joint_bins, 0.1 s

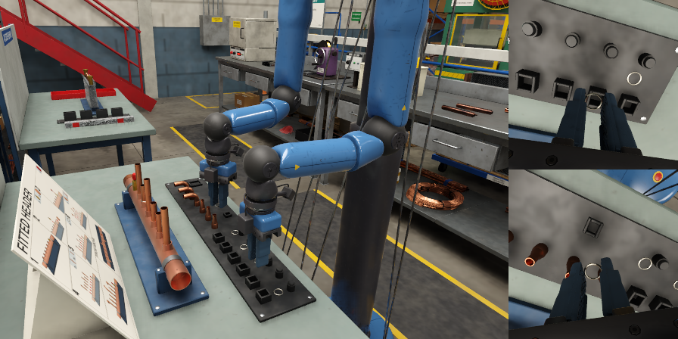R joints -29 -3 95 0 -92 -11, 377 -50 61, 0 1 -100, -65 76 1, 20. L joints 4 -10 102 0 -92 6, 372 236 61, 1 0 -100, -17 98 0, 20. Torso joints 839. Base. Camera 647 860 555, -36 -85 -38, -93 38 2

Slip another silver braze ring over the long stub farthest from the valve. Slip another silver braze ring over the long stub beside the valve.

136 135 129 127 118 131 0 124 137 129 128 117 129 0 128 128 128 128
